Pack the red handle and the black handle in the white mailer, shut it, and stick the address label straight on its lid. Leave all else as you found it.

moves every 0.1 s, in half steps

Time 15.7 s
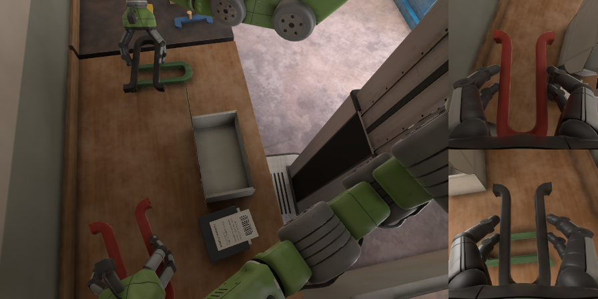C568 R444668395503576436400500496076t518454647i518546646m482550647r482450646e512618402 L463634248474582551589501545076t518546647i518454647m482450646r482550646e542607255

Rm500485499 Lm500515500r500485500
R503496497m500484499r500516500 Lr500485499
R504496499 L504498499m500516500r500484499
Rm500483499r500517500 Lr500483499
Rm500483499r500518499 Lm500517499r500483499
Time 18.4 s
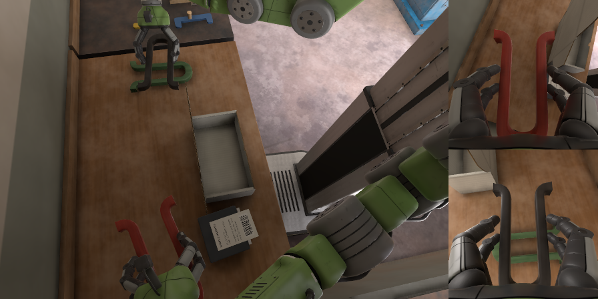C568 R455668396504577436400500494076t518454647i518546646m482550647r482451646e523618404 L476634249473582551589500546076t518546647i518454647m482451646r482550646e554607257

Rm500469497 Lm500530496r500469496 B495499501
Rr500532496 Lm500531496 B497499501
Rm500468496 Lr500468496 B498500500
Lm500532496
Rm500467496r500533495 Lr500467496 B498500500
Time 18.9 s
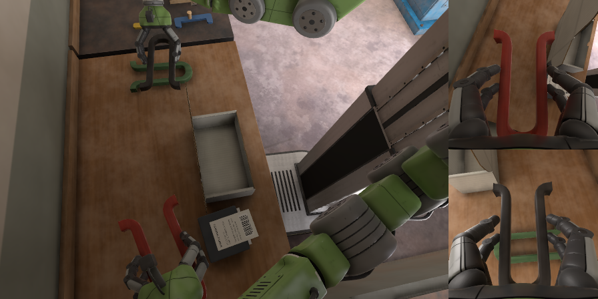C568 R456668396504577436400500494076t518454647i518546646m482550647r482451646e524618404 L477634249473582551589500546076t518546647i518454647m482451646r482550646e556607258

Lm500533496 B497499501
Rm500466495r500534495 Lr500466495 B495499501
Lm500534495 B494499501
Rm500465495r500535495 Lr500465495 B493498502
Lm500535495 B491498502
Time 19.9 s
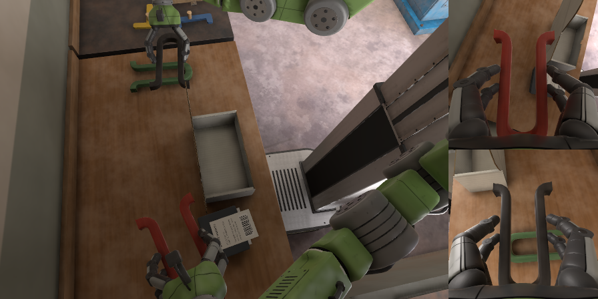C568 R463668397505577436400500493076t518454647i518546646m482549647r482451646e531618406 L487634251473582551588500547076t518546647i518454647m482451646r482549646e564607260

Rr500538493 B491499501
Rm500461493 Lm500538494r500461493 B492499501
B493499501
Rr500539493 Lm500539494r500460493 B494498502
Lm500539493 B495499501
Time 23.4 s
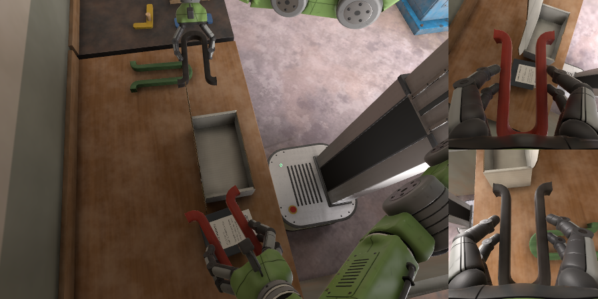C568 R484668401507577436400500490076t518454647i518546646m482549646r482451646e552618412 L512635255471582550587500549076t518546647i518454647m482451646r482549646e589607266

B490498502
B490498502
B490498501
B491498501
B492499502
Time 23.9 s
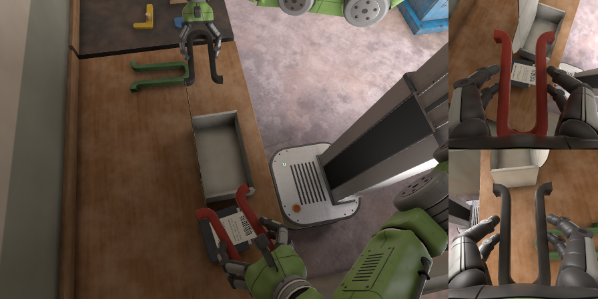C568 R489668402507577436401500490076t518454647i518546646m482549646r482451646e556618413 L517634256471582550587500550076t518546647i518454647m482451646r482549646e595607268

B494499502
B495499501
B496499500
hold
B499500500
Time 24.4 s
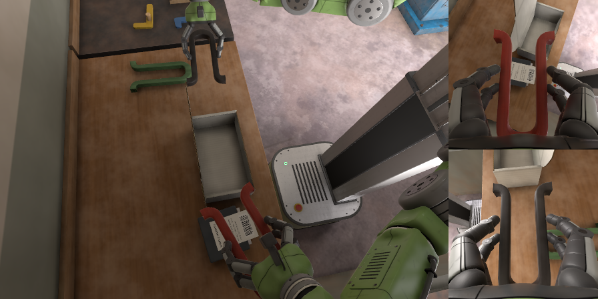C568 R491668402507577436401500489076t518454647i518546646m482549646r482451646e558618414 L519634256471582550586500550076t518546647i518454647m482451646r482549646e597607268

B498500501
B496499501
B494499501
B492499501
B491498502
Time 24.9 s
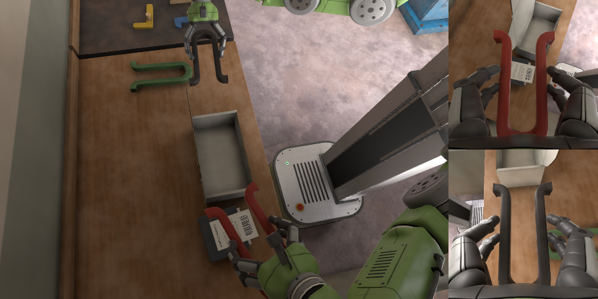C568 R492668402507577436401500489076t518454647i518546646m482549646r482451646e560618414 L522635257471582550586500550076t518546647i518454647m482451646r482549646e600607269

B490498502
B491498502
B492499501
B494499501
B496499501
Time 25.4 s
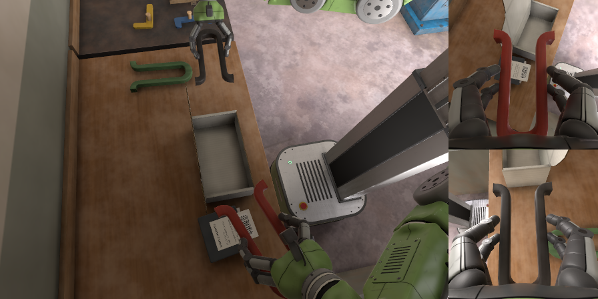C568 R497668403508577436401500488076t518454647i518546646m482549646r482451646e564618415 L527634258470582550586500551076t518546647i518454647m482451646r482549646e604607270

hold
hold
L501500503
L499508517500504500500
L495518537500508500500
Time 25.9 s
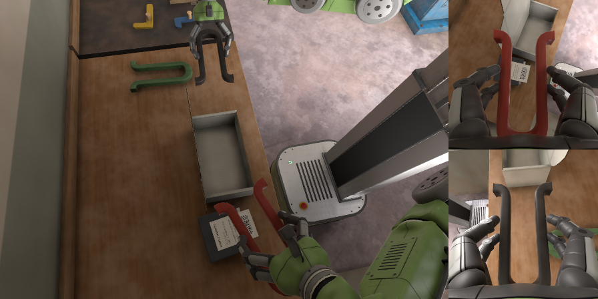C568 R497668403508577436401500488076t518454647i518546646m482549646r482451646e564618415 L526636260472582550587500550076t518546647i518454647m482451646r482549646e605607271

L488532562500512500500
L484540582499516502500
L483546591499518502500
L483546591500516500500
R503498499 L481548590500516500500
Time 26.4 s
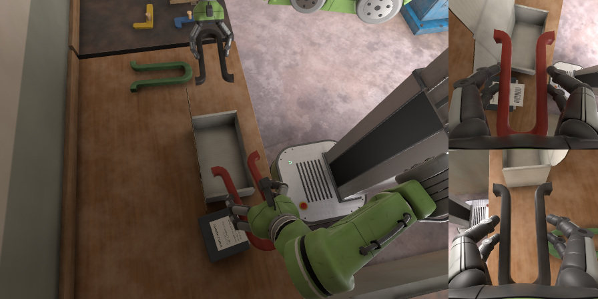C568 R497668403508577436401500488076t518454647i518546646m482549646r482451646e564618415 L522647280478582553593500538076t518546647i518454647m482451646r482549646e604615279

Re497498501 L479548589500516500500e484536528
L477546588500514500500
L476546586502512501500
L472544586501512503500
L469546587499510502500
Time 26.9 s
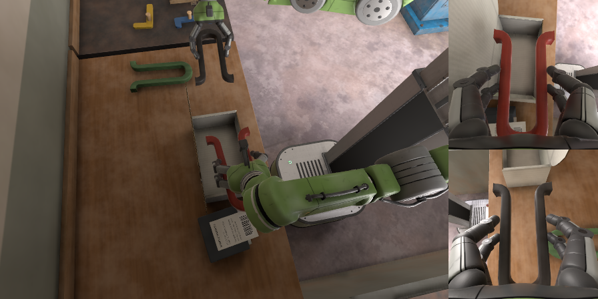C568 R497668403508577436401500488076t518454647i518546646m482549646r482451646e565618415 L514661307486582556597500524076t518546647i518454647m482451646r482549646e599622287

L468544584500508500500
L467544582502508501500
L472534564501506503500
L481522544501504503500
L493510521
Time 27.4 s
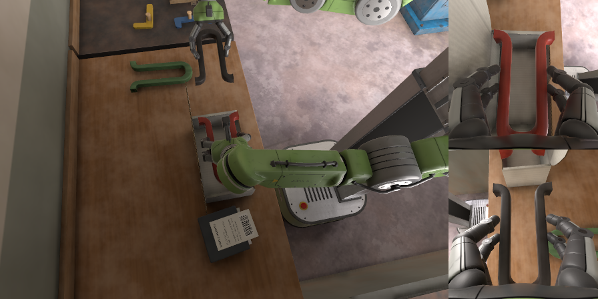C568 R497668403508577436401500488076t518454647i518546646m482549646r482451646e565618415 L507671324490582556598500518076t518546647i518454647m482451646r482549646e591624293

L500502504
hold
hold
hold
hold
L502496496
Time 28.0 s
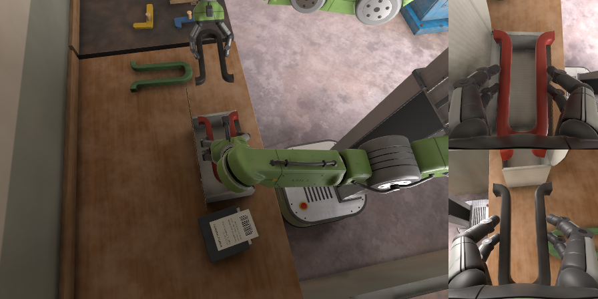C568 R497668403508577436401500488076t518454647i518546646m482549646r482451646e565618415 L507671324489582557598500518076t518546647i518454647m482451646r482549646e591625293

L502496496
hold
hold
L499512497502500501500t500503500i500497500m500539493r500460493
L493528497504500502500
L493550497504500502500i500497500m500539494
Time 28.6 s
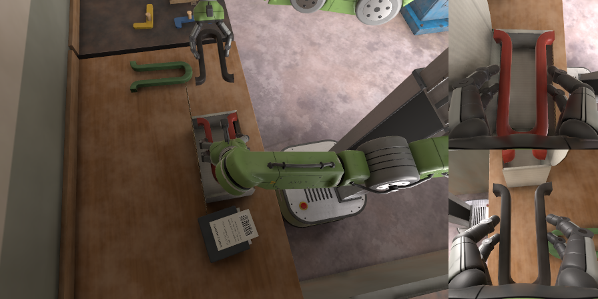C568 R497668403508577436401500488076t518454647i518546646m482549646r482451646e565618415 L506674324489581558598500518080t518548647i518452647m482451646r482549646e590625293

L493562495t500503500i500497500m500538494r500462494
L498568495501500503500t500508500i500492500m500532497r500467497
L501564498m500531498r500469498
L503550499m500530499r500470499
L503530497i500497500m500528499r500472499
